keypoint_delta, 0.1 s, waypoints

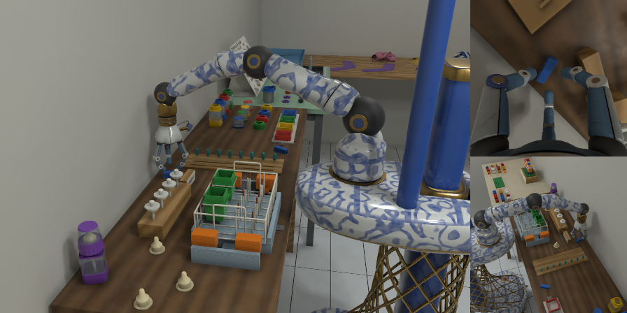R -226 638 1361, -1 100 -1, 27 -1 -96, 45, tips 0 -31 146, 26 15 147, -26 15 146. Base. Camera 686, 0 41 91, 100 1 0

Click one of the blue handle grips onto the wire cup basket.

R502530499500501504502501496t500500500i500500500m500500500 B500500500
